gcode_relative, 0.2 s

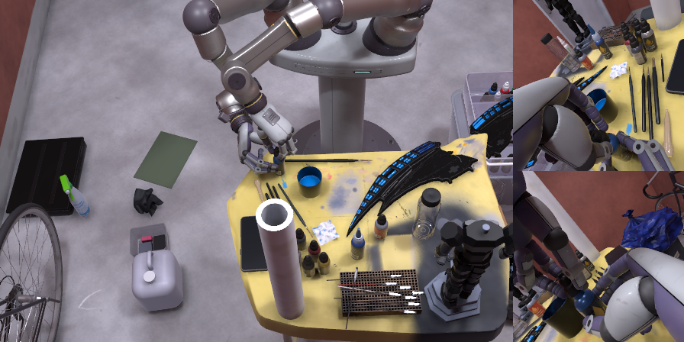R 548 -123 49, 30 92 -25, 95 -30 5, 23, tips 17 31 136, 24 71 139, 5 70 138, -11 28 71. L 553 -117 100, 0 0 -100, -44 -90 0, 15, tips 17 -35 136, 24 -65 137, 5 -68 137, -11 -28 70. Camera 1478 159 1423, -53 -20 -82, -19 98 -11

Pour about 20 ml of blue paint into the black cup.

T1 G91 G1 X0.0 Y0.0 Z0.0 A0.0 B0.0 C0.0 S8.5
T2 G91 G1 X1.2 Y1.5 Z-0.4 A0.0 B0.0 C0.0 S0.4
T2 M100 (thumb) 0.0 0.2 0.1
T2 M100 (index) 0.0 0.1 0.4
